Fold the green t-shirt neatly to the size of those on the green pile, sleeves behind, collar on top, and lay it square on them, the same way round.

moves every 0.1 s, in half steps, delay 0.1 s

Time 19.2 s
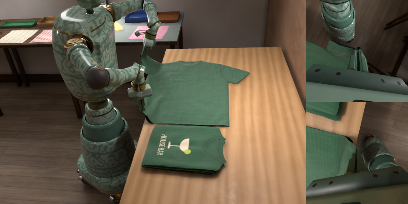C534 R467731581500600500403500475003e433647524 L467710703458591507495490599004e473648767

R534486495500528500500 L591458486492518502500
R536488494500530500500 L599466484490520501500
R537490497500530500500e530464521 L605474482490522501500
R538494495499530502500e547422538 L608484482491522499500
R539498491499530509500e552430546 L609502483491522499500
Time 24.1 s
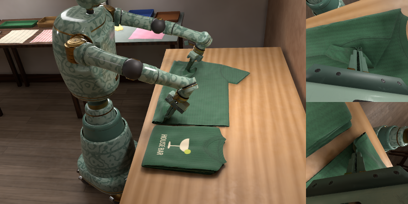C534 R496741575448585508429452551003e464658554 L531737693452588507555523581004e491670711

hold
hold
hold
R500498500500500500515
hold
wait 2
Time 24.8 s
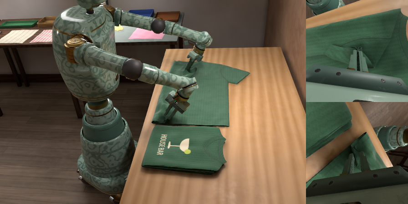C534 R496741575448585508429452551018e464658555 L531737693452588508555523581004e491670711

R500500500500500500517
R500498500
R502496501500498500500
R508492498503492495500
R515486495506486487500
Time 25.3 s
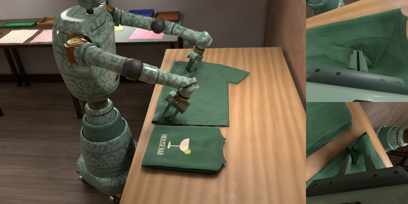C534 R497740575448585508428452550035e464657555 L531737693452588508555523581004e491670711

R523478493506484483500
R529472492506482483503
R532468489506482483500
R532466489506482483500
R531466491507480481500
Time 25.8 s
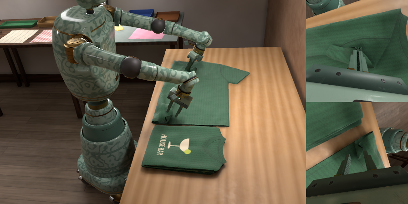C534 R503735573459591506416460537038e463653552 L531737693452588508555523581004e491670711

R529468494505478480500
R528466493503476480500
R528464493501476479500
R526464495502476478500
R526464495502478478500
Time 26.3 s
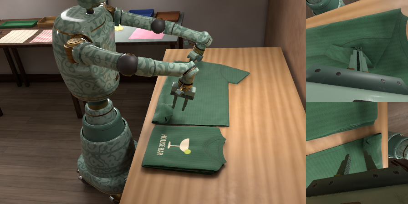C534 R512725571477597502404477515038e460647547 L531737693452588508555523581004e491670711

R528462496503478480500
R526462495503480480500
R515476498501486487500
R506492499
hold
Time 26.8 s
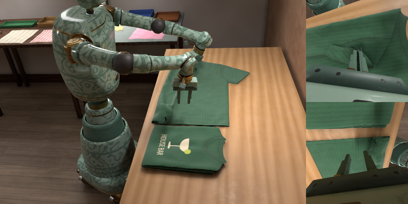C534 R518717570492600501400492499038e457644544 L531737693452588508555523581004e491670711

hold
L494490501502498501500
L486480503503496499500
L482472506503496499500
R497498501 L480470506503494499500
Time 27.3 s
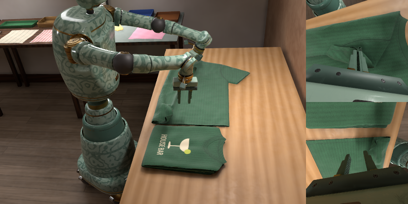C534 R518717570492600501400492499038e457644544 L530735693453588508553521582004e491669718

L476466504503492499500
L472462507504490500500
L467456508504490500500
L461450509506488501500
L457446509507486500500
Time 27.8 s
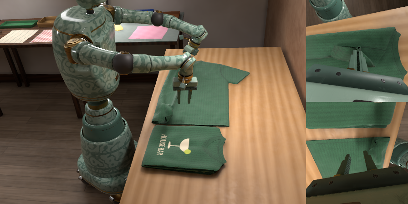C534 R518717570492600501400492499038e457644544 L524726695453588508548518586004e491665730

L453442511509484501500
L445436513509482501500
L441432515509480501500
L439438514512480500500
L442448514512480500500
